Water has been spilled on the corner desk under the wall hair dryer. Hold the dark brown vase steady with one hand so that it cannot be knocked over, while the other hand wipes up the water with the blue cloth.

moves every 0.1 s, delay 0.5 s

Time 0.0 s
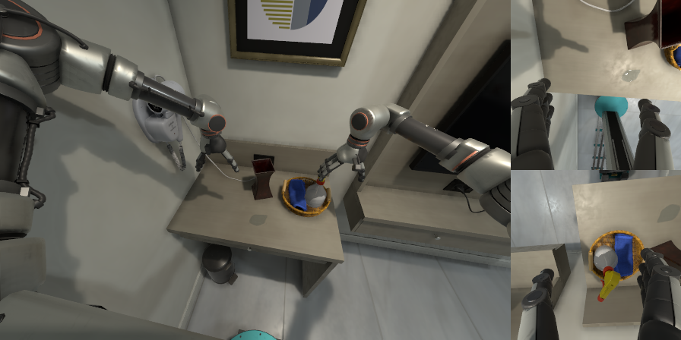C543 R577617363500600500402500518126t500425645i523574647m500574647r477574647e620562291 L458614374500600500598500482126t500576645i523426647m500426647r477426647e408510322

hold
R496504501501501500500t500506500i500494500m500494500r500494500 L504501502500499500500e500505503
R490509503502503499500t500511500i500489500m500489500r500489500 L510503506500498500500e501512507
R481518507503505498500t500511500i500489500m500489500r500489500 L518505512500496499500e505520512
R471527511505507498500t500509499i500490499m500490499r500490499 L526508519500494499500e511527516
R465533513506509497500t500507499i500489499m500489499r500489499 L533510523500492499500e519532519
R462535514506510497500t500506500i500489500m500489500r500489500 L537511525500491499500e530528518
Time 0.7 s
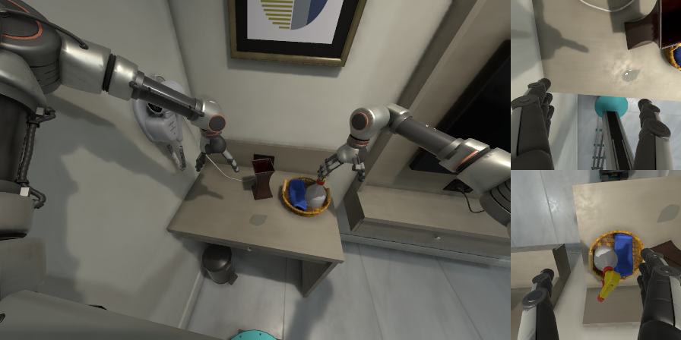C543 R577617363500600500402500518126t500425645i523573647m500573647r477573647e620562291 L459614374500600500598500482126t500576645i523426647m500426647r477426647e408510322

R462535514507510497500t500506500i500488500m500488500r500488500 L539511525500491499500
R462536513507510497500t500507500i500487500m500487500r500487500 L540510525501491499500
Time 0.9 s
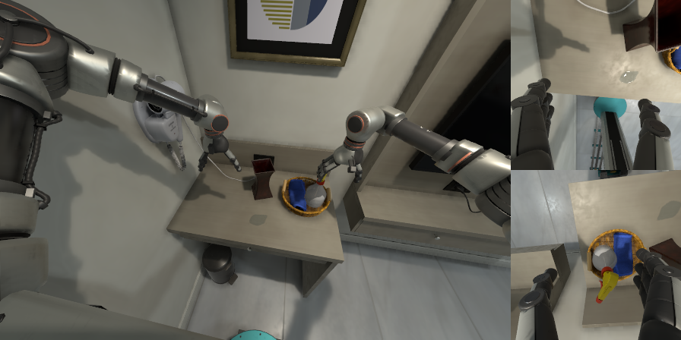C543 R574619364501600502402501521115t500432646i523565647m500565647r477565647e619563292 L461615376500600500599500484126t500576645i523426647m500426647r477426647e408512323

R465537513507510498500t500508500i500488500m500488500r500488500 L540510525501491499500
R470539513507509498500t500509500i500488500m500488500r500488500 L539511525501491499500
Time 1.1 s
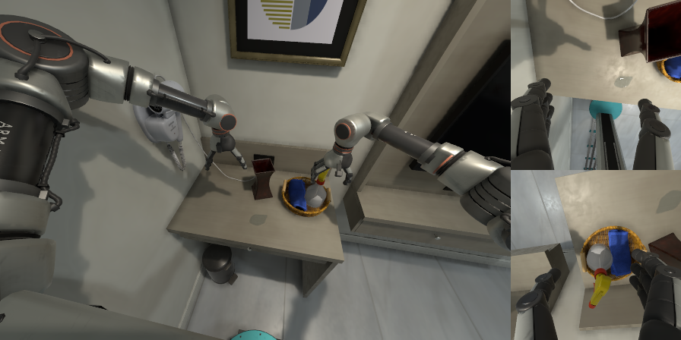C543 R568626366503600506404502527104t500437645i523559647m500559647r477559647e615566295 L468616380501600500599499489126t500576645i523426647m500426647r477426647e411518327

R482541512505506498500t500510499i500495500m500495500r500495500 L537510525501492499500
R497542511t500510500i500495500m500495500r500495500 L536509524501492499500
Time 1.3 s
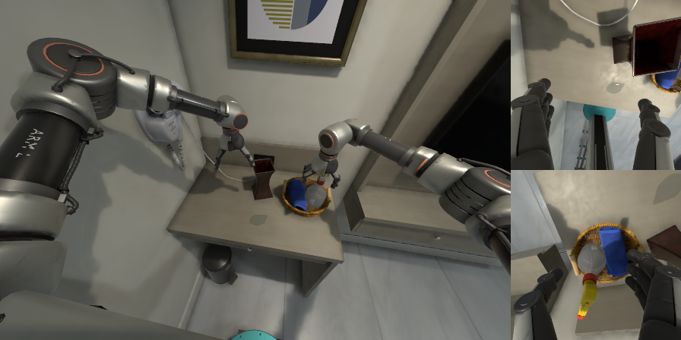C543 R559634369506599509406503534095t500440645i523552647m500552647r477552647e609569298 L476619385501600499600499496126t500576645i523426647m500426647r477426647e417524330

R506536508501501500500t500511500i500496500m500496500r500496500 L530508519501494499500
R507527505t500511500i500496500m500496500r500496500 L521506513501496500500
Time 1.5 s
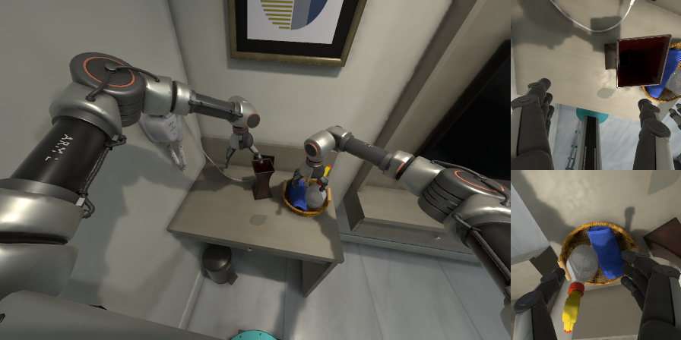C543 R551642373510599514409503541083t500444645i523545646m500545646r477545646e602573302 L485621391502600499600498503126t500576645i523426647m500426647r477426647e426530333

R505515503t500502500i500499500m500499500r500499500 L511502507501497500500
R502506501t500508499i500494499m500494499r500494499 L504500503
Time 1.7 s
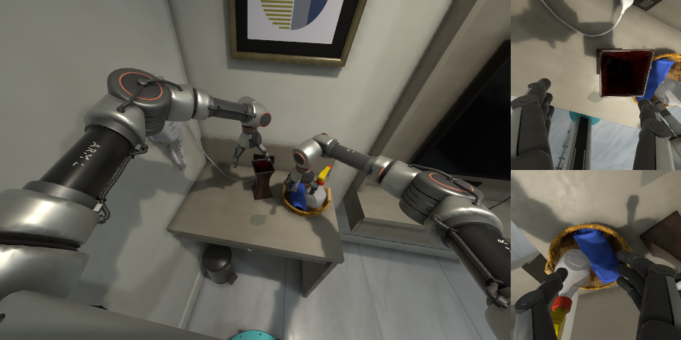C543 R545650376512598517412503547072t500448645i523538647m500538647r477538647e594577304 L493623396502600499599498510126t500576645i523426647m500426647r477426647e437536335

Rt500502500i500499500m500499500r500499500
Rt500505500
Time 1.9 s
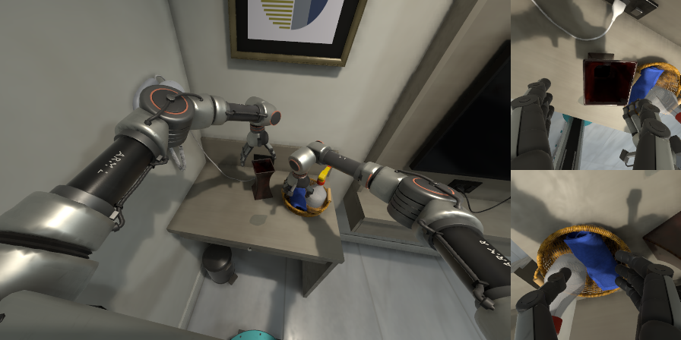C543 R546659378513598518413503549065t500454645i523537647m500537647r477537647e590581305 L501625401503600499599497516126t500576645i523426647m500426647r477426647e448543334

Rt500509499i500497500m500497500r500497500
Rt500517497i500492499m500492499r500492499
